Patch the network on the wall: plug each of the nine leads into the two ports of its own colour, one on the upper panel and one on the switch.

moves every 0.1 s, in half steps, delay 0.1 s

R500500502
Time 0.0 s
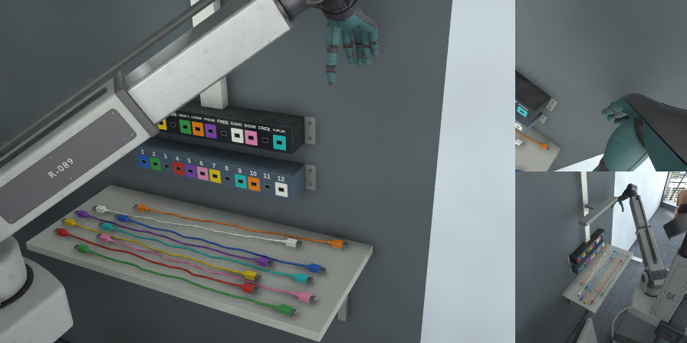C527 R533589524501600500549499587093t515490622i521603619m504605623r487605619l472601598e501552493

Rm500499500
Ri498500500m500485501r500493502l500498501
Ri496500500m500461494r500464501l501481507
Ri495500500m501442477r501442485l504457503
Rm502448466r503438464l509439482
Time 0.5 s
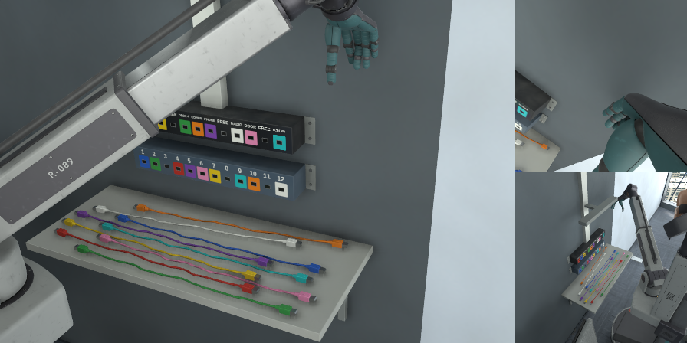C527 R533589524501600500549499587086t515490622i519603619m504579622r487584623l472591603e501552493

Rm502469470r504460461l509451468
Ri499500500r503483471l507473470
Rm501497493l503492483
hold
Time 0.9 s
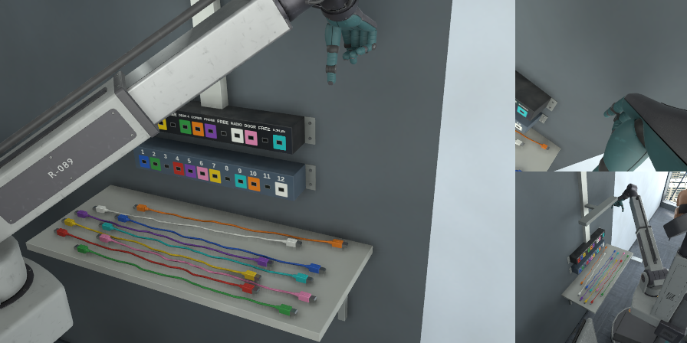C527 R533589524501600500549499587065t515490622i516603619m506537589r491532582l481533575e501552493

Rr500499498 B495499500
Rr500500498l501500499 B482495500
Rl501500499 B467491500
Rr500500499 B457488500
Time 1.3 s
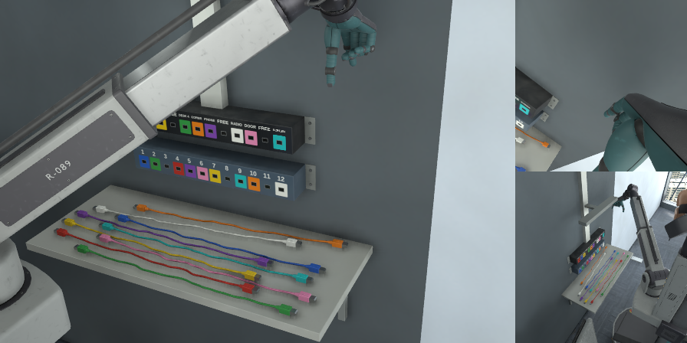C527 R532589520501600500549500587065t515490622i516603619m506537587r491531579l481532571e501552491

B457488499
B465490499
B481494500
hold
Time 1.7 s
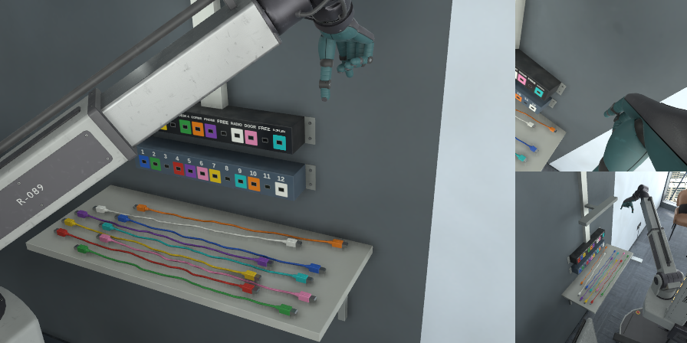C527 R528588501501600501549499587065t515490622i516603619m506537587r491531578l482532571e497552473

B500500500
B499500500
B497499500
B495499500
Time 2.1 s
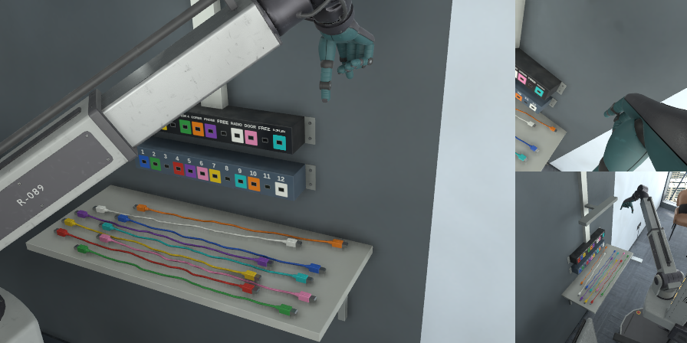C527 R528589502501600500549499587065t515490622i516603619m506537587r491531578l482532571e496552472

B495499500
B495499500
B494498500
B493498500
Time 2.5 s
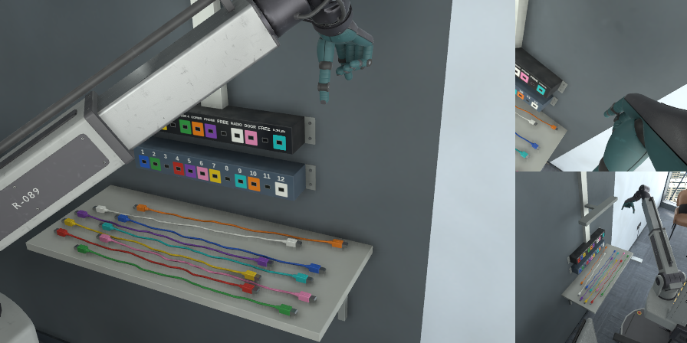C527 R527589500501600500549499587065t515490622i516603619m506537587r491531578l482532571e496552470

B492498500
B491498500
B491497500
B491497500
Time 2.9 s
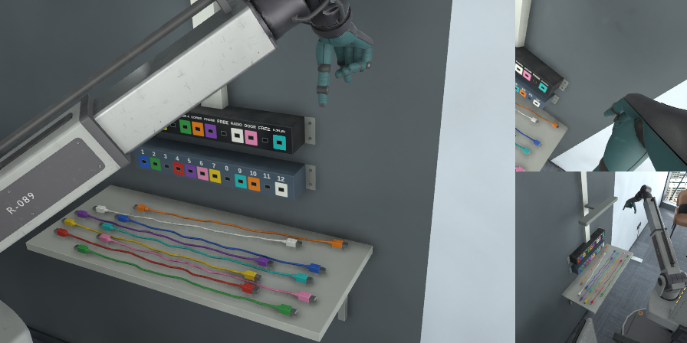C527 R526589496501600500549499587065t515490622i516603619m506537587r491531578l482532571e495552466

B490497500
B490497500
B490497500
B489497500
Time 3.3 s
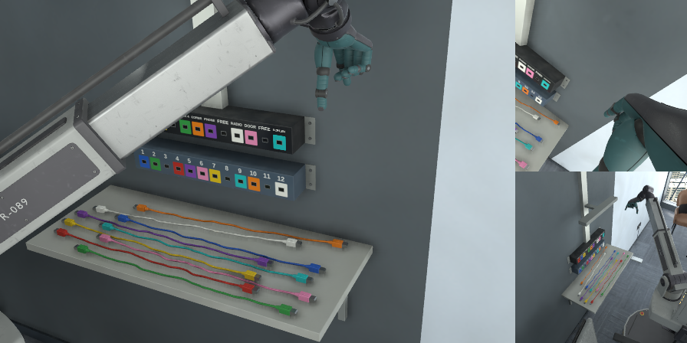C527 R525589492501600500549499587065t515490622i516603619m506537587r491531578l482532571e494552462

B489497500
B489497500
B489497500
B489497500
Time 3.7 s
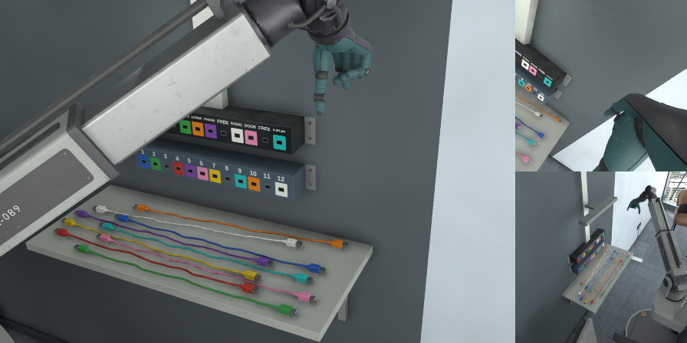C527 R524589487501600500549499587065t515490622i516603619m506537587r491531578l482532571e493552458

B490497499
B490497499
B490497500
B491498500
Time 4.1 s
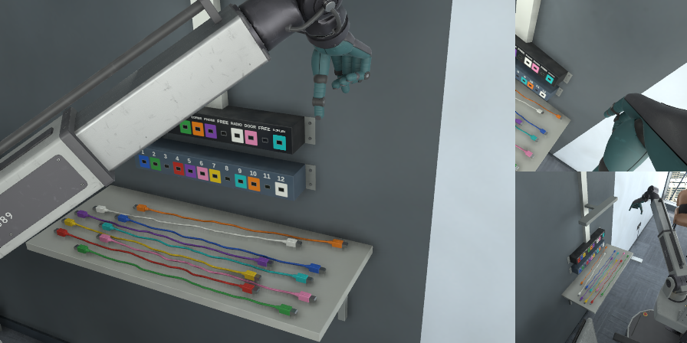C527 R523589483501600500549499587065t515490622i516603619m506537587r491531578l482532571e492552453

B492498500
B492498500
B492498500
B493498500
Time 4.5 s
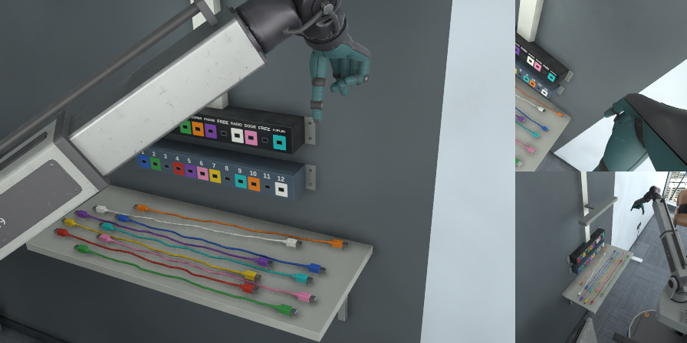C527 R522589479501600500549499587065t515490622i516603619m506537587r491531578l482532571e491552450

B494498500
B495498500
B496499500
B497499500
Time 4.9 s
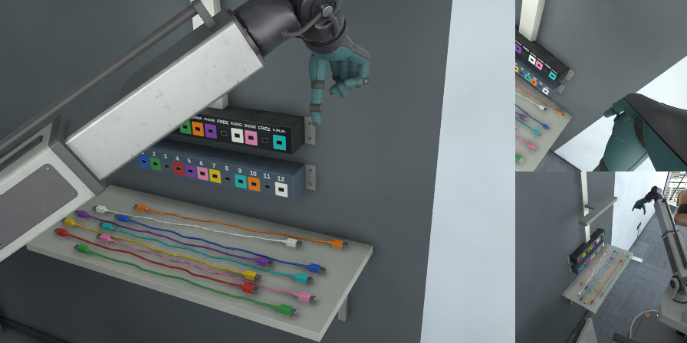C527 R522589477501600500549499587065t515490622i516603619m506537587r491531578l482532571e490552447

B497499500
hold
hold
hold
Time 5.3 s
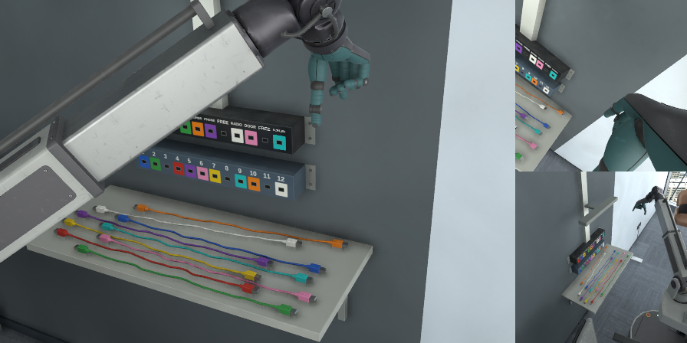C527 R522589476501600500549499587065t515490622i516603619m506537587r491531578l482532571e490552446

hold
hold
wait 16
R500496502
R500482502e500482500
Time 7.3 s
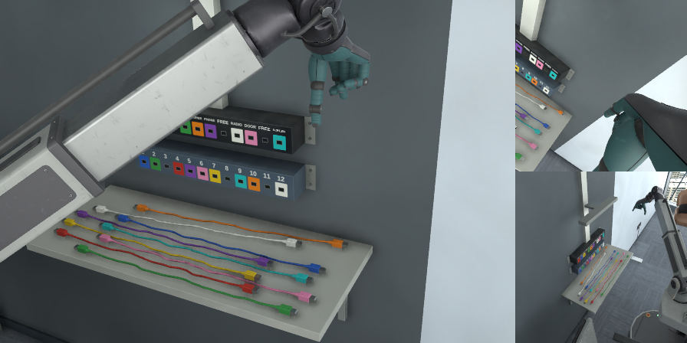C527 R522589476501600500549499587065t515490622i516603619m506537587r491531578l482532571e490552446

R500466502e500464500
R500452502e500452500
R500444502e500444502
R500444504e502444500
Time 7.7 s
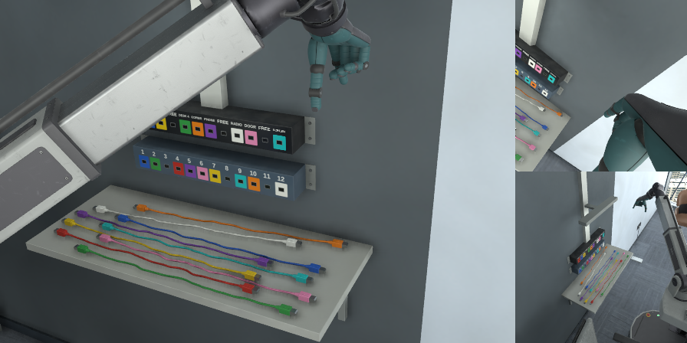C527 R522581476501600500549499587065t515490622i516603619m506537587r491531578l482532571e490545446

R500448504e500448500
R500454502e500454500
R502464502e500462500
R502482502e500480500
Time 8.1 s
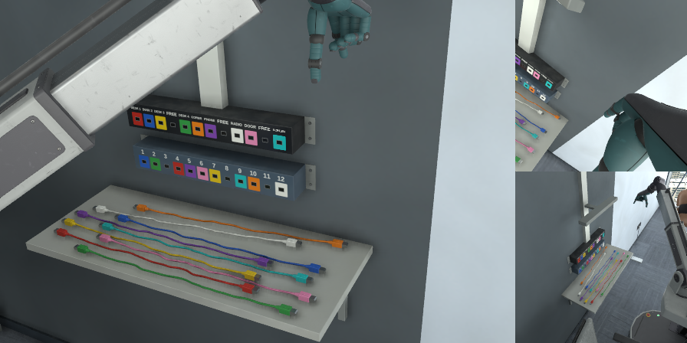C527 R522570476501600500549499587065t515490622i516603619m506537587r491531578l482532571e490534446

hold
hold
hold
hold
R483514515502500502500t500503500i500498501
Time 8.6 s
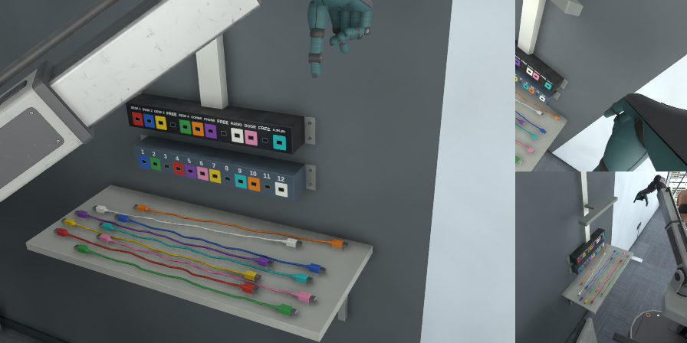C527 R522569476501600500549499587065t515490622i516603619m506537587r491531578l482532571e490532446

R465532529502500504500t500506500i500495502
R445550544502500506500t500509500i500492502
R434558552504500508500t500510500i499490502
R428562556504500510500t500511500i499490502
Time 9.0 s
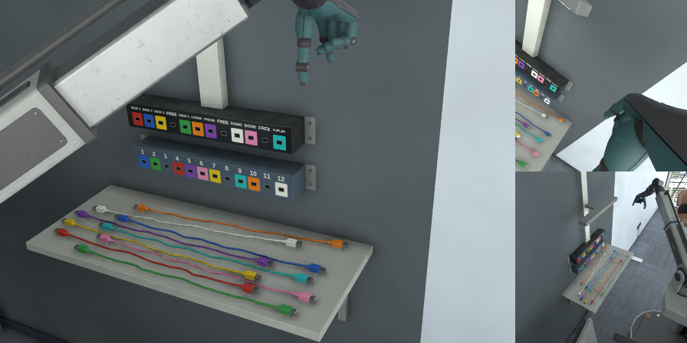C527 R515575481499600502549499587057t515496622i516599620m506537587r491531578l482532571e485538449

R426562556504498510500t500511500i500494501
R424564558504498510500t500511500i500495501
R424562556504498510500t500509500i500494501
R424560554504498510500t500507500i500492501
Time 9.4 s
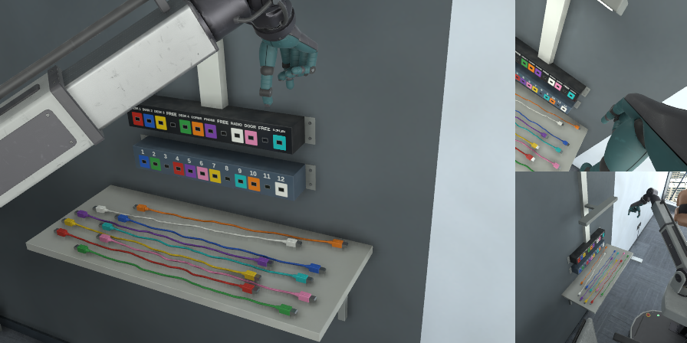C527 R500588492492600504549500587039t515509622i515589622m506537587r491531578l482532571e473550457

R424562556502498512500i500490501
R424560556502500512500t500504500i500489500
R424562556502500510500t500504500i500489500
R426560552502498510500t500505500
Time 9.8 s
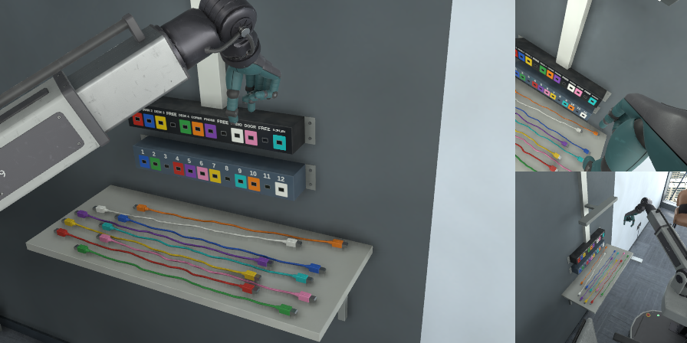C527 R483601504484599506548503588026t515516622i515578623m506537587r491531578l482532571e461562465

R426562554502498510500t500506500i500495500
R426562554504498510500t500507500i500496500
R424562554504498510500t500507500
R424560554502498512500t500504500
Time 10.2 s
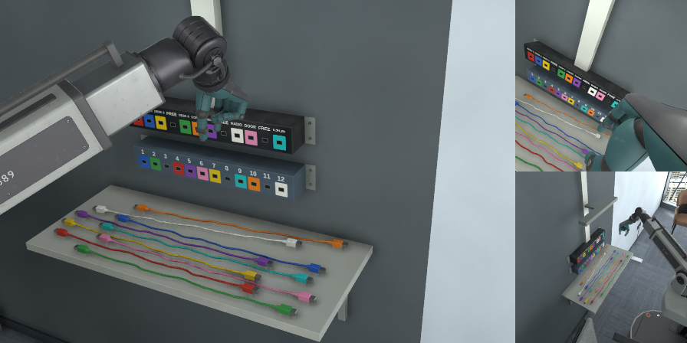C527 R467614515477597507546504588016t515522622i515570623m506537587r491531578l482532571e449574473

R424562554502498512500t500502499i500496499
R426564554502498510500t500502500i500499500
R426564554502498510500t500501500
R426562552502498510500
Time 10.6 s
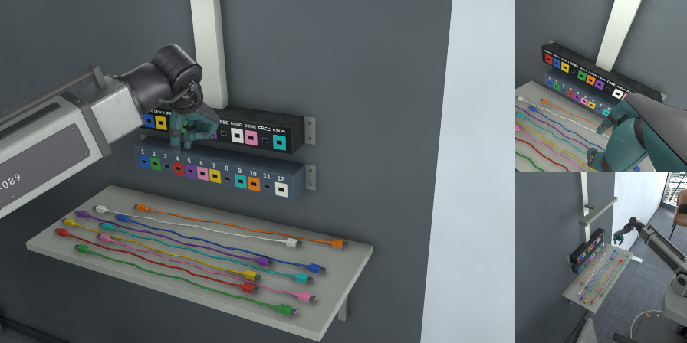C527 R451627526470595508545507589009t515527622i515566623m506537587r491531578l482532571e438585481

R426562552504500510500
R426564552504500510500
R426564552504498508500
R426564552504498508500
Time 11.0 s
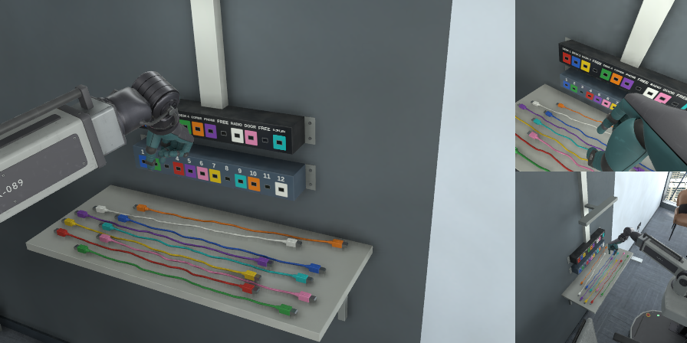C527 R435640537463592509543509590010t515527622i515567623m506537587r491531578l482532571e427597488

R424562552504500508500
R424560550504502508500
R424560550506502508500
R424562550506500508500
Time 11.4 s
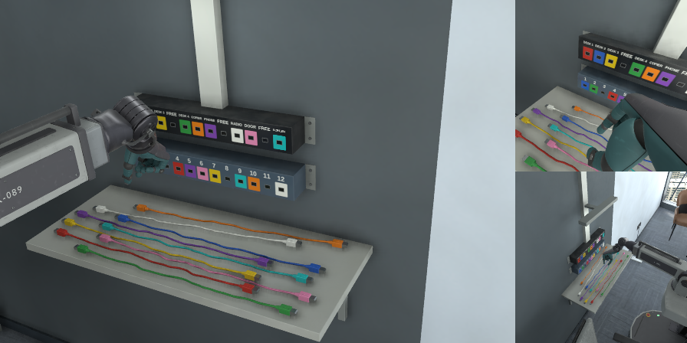C527 R419653548458590511542509590010t515527622i515567623m506537587r491531578l482532571e416608496

R422562549506500508500
R422560549508502506500
R422562549508504506500
R424562548508504506500
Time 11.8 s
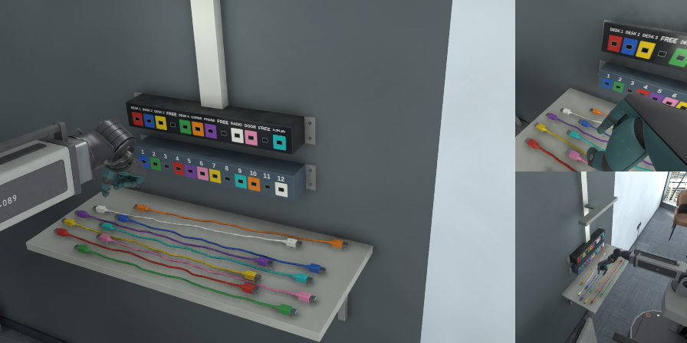C527 R402666558453587515542508590010t515527622i515567623m506537587r491531578l482532571e405620503

R424564548508504506500
R426566548510504504500
R428570546510504504500
R433570542508504504500
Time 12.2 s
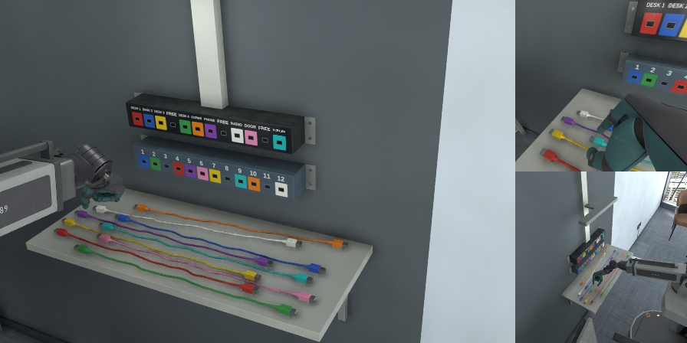C527 R386679568450584521544504590010t515527622i515567623m506537587r491531578l482532571e392633509

R439566538508504504500
R455552531508504502500
R471536521506504502500
R488518510
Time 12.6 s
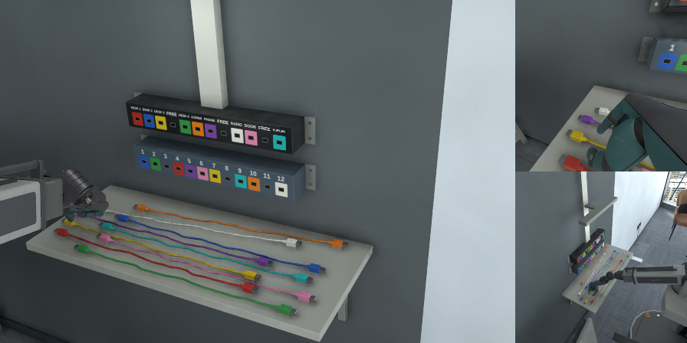C527 R372693576448581527547501588010t515527622i515567623m506537587r491531578l482532571e382646514

hold
hold
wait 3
R504498502
hold
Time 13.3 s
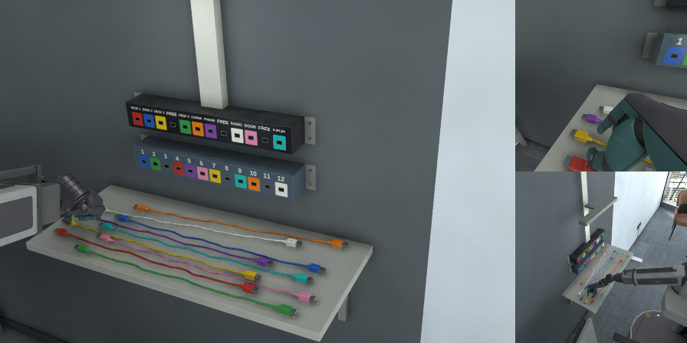C527 R371695578448581528547500588010t515527622i515567623m506537587r491531578l482532571e380649515

hold
hold
R489506516t500501500i500498500
R477512531t500506498i501493499m500499499r500500498l501500499
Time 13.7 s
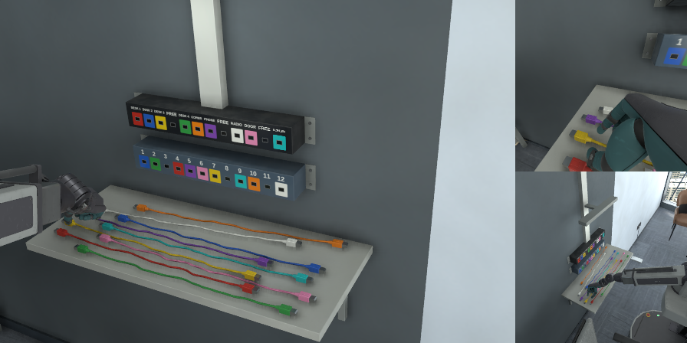C527 R371695578448581528547500588010t515527622i515567623m506537587r491531578l482532571e381648515

R475516533500502500500t500502500i500498500m500499500r500500499l501500500
R481518525t500503499i500497499
R487520516t500499501i500502500
R494520510i500502500m500501500
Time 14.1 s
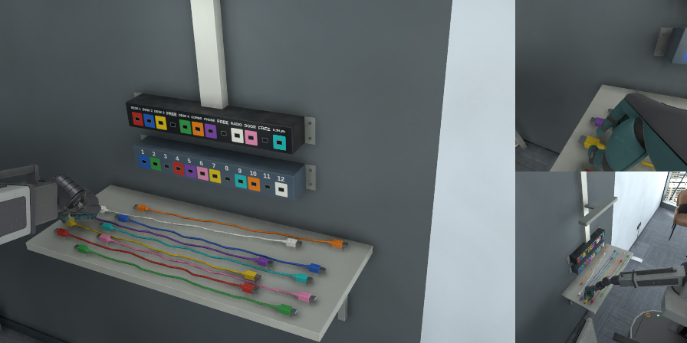C527 R365698584449581528548500588004t515531621i516563622m507536587r492532578l482532570e377651521

R498518504
R500518500
R502512500
hold
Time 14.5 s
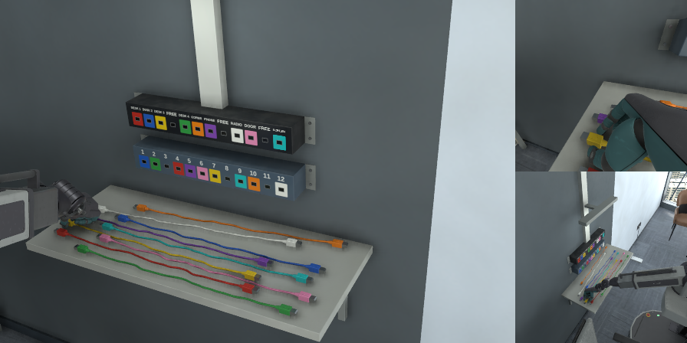C527 R365702585449581529548500588006t516530622i516565622m507537587r492532578l482532571e376655522

hold
Rt499504500i500502501
Rt499505500i500501500
Rt499505500i500499500
Rt498505500i500497500
Rt498505500i500499500
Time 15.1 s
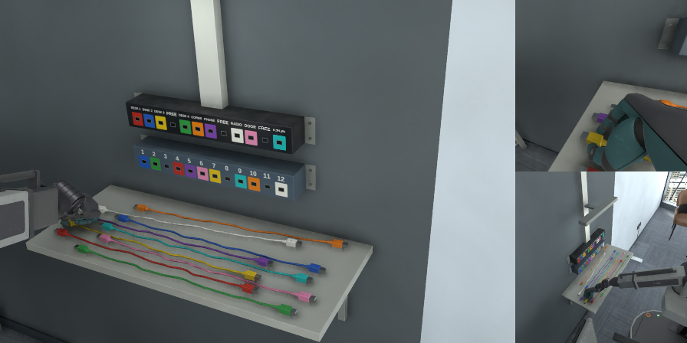C527 R365702585448581528548500588003t517533622i516566623m507537587r492532578l482532571e376655522

Ri500498500
Rt498506499i500497499
Rt498506499i501495499
Rt498504498i500497500
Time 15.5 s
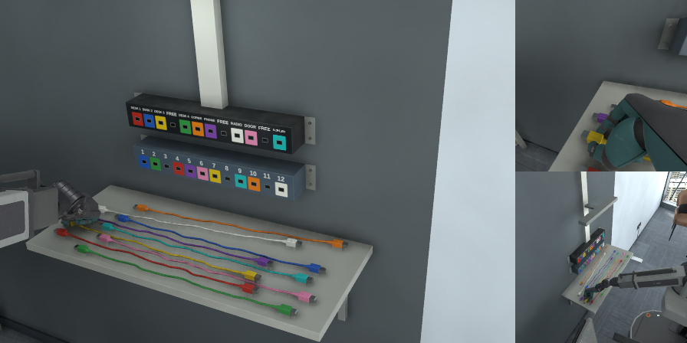C527 R365702585448581528548500588000t517536623i516564622m507537587r492532578l482532571e376655522

Rt499512495i502489498m500498497r500499497l501500498
Rt500520491i503480495m500498496r500499496l502499496
Rt501522490i504477493m500498496r500499496
Rt501524489m500498496r500499496l502499496
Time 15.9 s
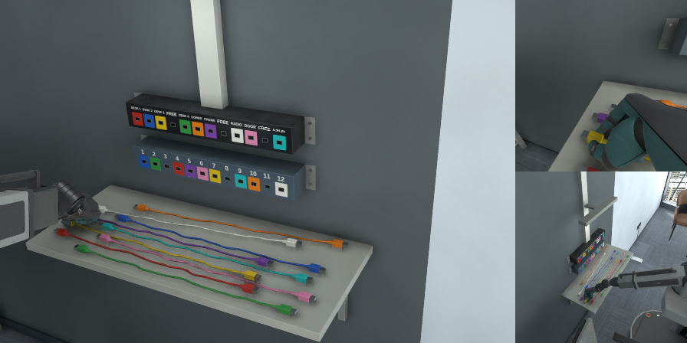C527 R365702585448581528548500588000t517537622i516562622m507535584r492531575l482531568e376655522

Rm500498496r500499496l501499496
Rt501523489m500499496r500499496l501499496
Ri502478492m500499496r500499496l501500496
Rm500499496r500499496l501500496
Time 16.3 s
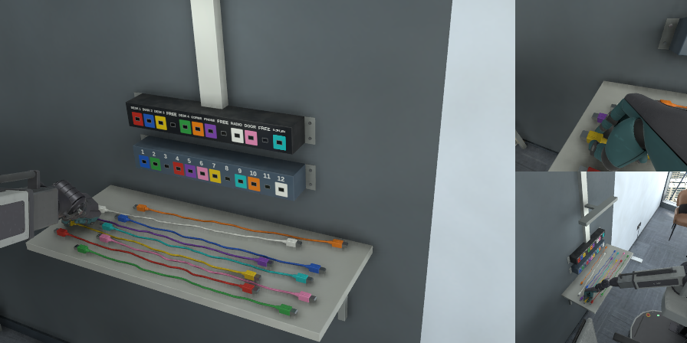C527 R365702585449581528548500588000t517538622i518562622m507533579r492530571l483530563e376655522

R506488500500504500500m500499496r500499496
R512468498500510500500t501521491i503480494m500499496r500499496l501500497
R522446495500518500500t501514495i502487497m500499496r500500496
R538430489500528500500t500510497i501490498m500499496r500500496l500501498
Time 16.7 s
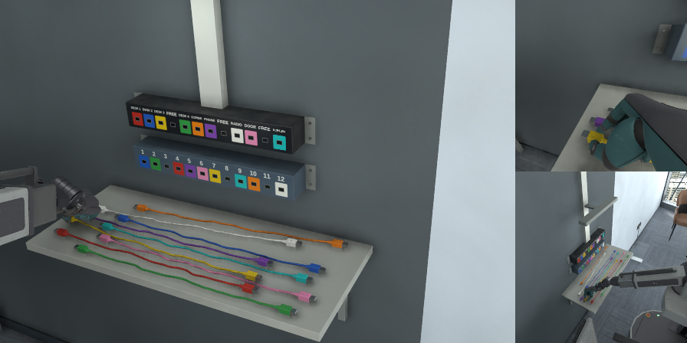C527 R366698585450581531552500585000t517538622i516563622m507532575r492528567l483530559e375653521

R550424486500536500500m500500497
R556430486500540500500t501514495i502488497r499500497
R563440484498540500500t502517493i502486496m500501498
R569448484498540498500t502519492i503484496
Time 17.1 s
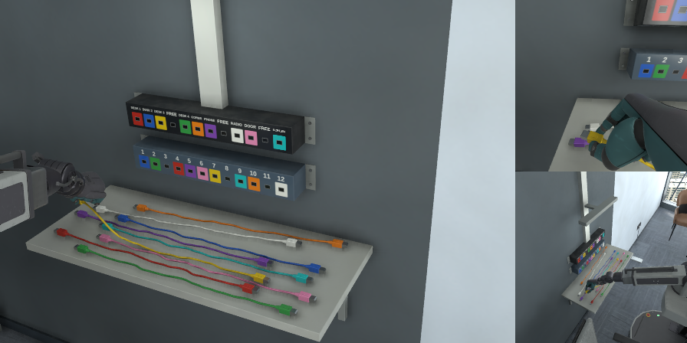C527 R376683582459581542572500570000t517537623i516562622m507532571r492529564l483531557e375640516

R575456482500542498500t502520491i503481494
R579466481500542500500t502522490i503478493
R583476481500540500500t502522489i503477492
R589484481498540498500
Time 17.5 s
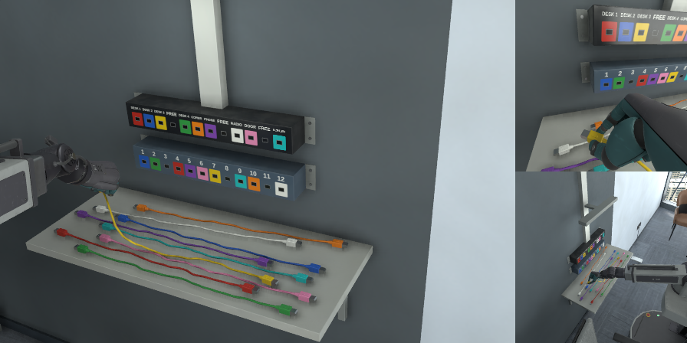C527 R392674578472581552589501546000t517538622i516562622m507533570r492528564l483531556e377632513

R593488479498540498500
R595492479498542500500
R595494481498542500500
R595494481498542498500
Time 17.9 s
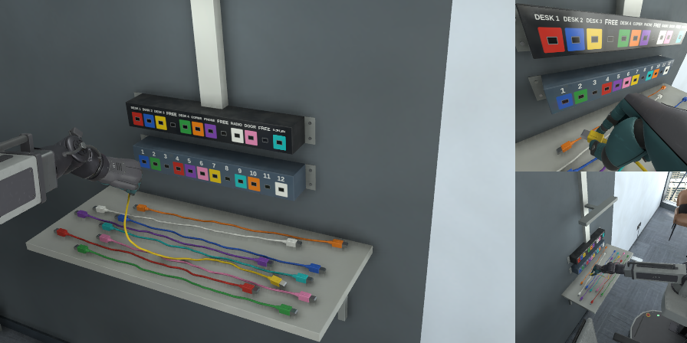C527 R411672574488581557598501519000t517538622i516562622m507533570r492528564l483531556e383629513

R591492481498540498500
R591492481498540498500
R587492479498540500500
R587492475498542500500
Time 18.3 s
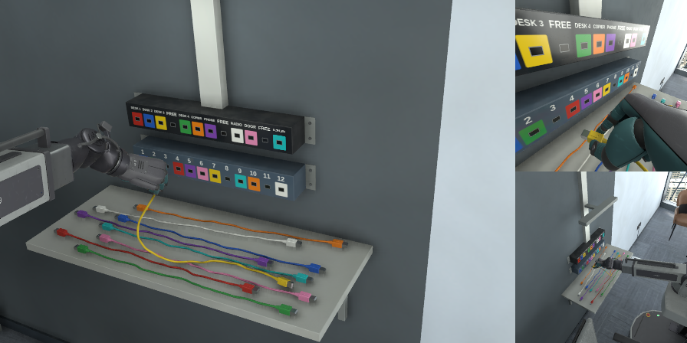C527 R430670570505582557600500491000t517538622i516562622m507533570r492528564l483531556e391628517

R585492473498540498500
R583492473498540498500
R575492482498536500500
R562494498498526500500
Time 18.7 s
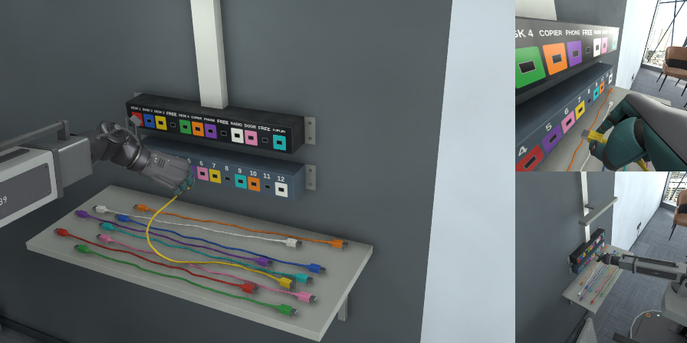C527 R447668564521582553593500464000t517538622i516562622m507533570r492528564l483531556e399626521

R542498509498516500500
Rt502516494i503484496
R506502502t501510497i501490498
hold
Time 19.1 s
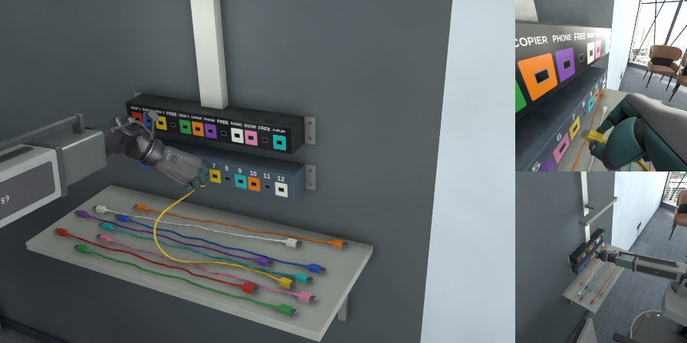C527 R455667565526583550589500454000t517538622i516563622m507533570r492528564l483531556e406625527

Rt501511496
R502500500t501512495i501491498
hold
R508500502t501516493i502487496
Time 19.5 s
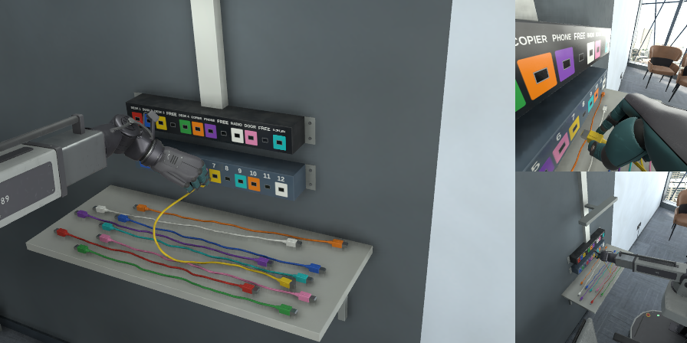C527 R455667565526583550589500455000t517537623i516562622m507533570r492528564l483531556e406626527

R518502509498500502500t501518492i502484495
R522504515498500504500i503483495
R516502515
R510500512t501517493
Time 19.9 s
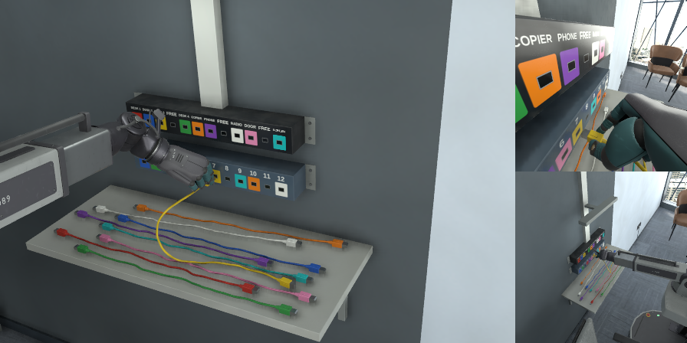C527 R458667567525583549589501454000t518538622i516562622m507533570r492528564l483531556e408625529

R508500512
R506500510
R504500506t502519492i503480494
R504502506t503522490i504476492
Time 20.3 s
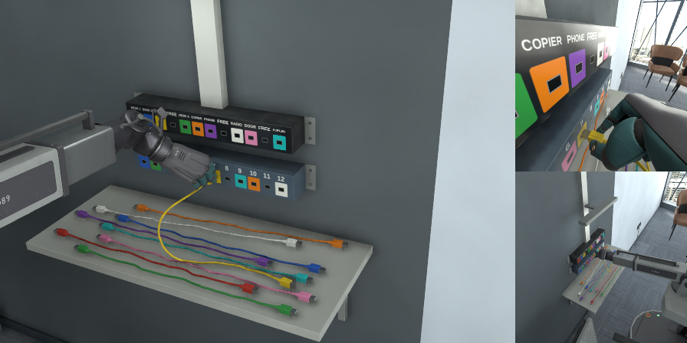C527 R458667568525584549589501454000t517538622i516563622m507533570r492528564l483531556e410625531

Rt504525487i505473490
Rt504529485i505470488
R504502506t505532483i506466486
R502502504t505534480i507464483
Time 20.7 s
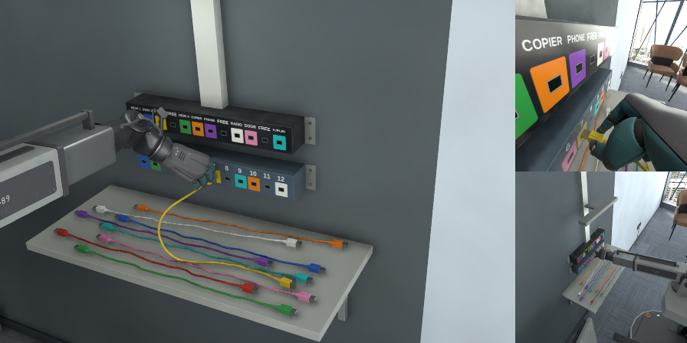C527 R458667568525584549589501454000t517538622i516562622m507533570r492528564l483531556e410625532

R500500498
R498500492
R496500490i507465484
R496500490t503527486i505474490r500500498l501500500
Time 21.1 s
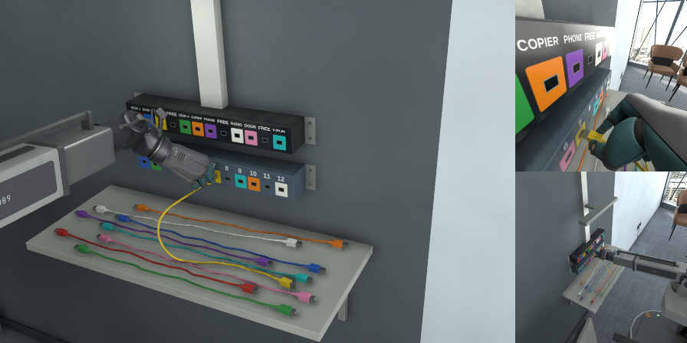C527 R458667567524583549589501454000t518538622i516561622m507533570r492528564l483531556e409625531

Rt502519492i503482495m500499499l501500499
R500500498t502517493i503484495m500500499l501500500
Rt501517493
hold
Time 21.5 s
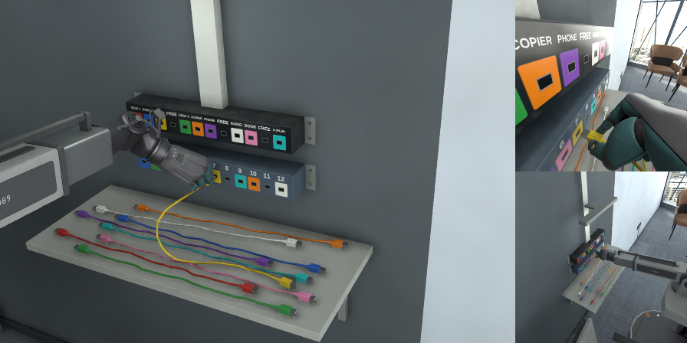C527 R457667566524583549589501455000t518537622i516561622m507532569r492528563l483531555e409625529

hold
R502502502494500500500
R502504504490500500500
R502504506
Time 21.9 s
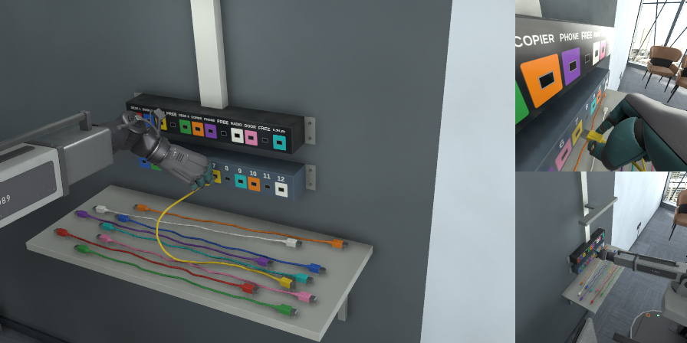C527 R457667566525585547589499455000t518537623i517561622m507532569r492528563l483531556e409625530

R502502502
hold
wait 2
R502502502
R504502504
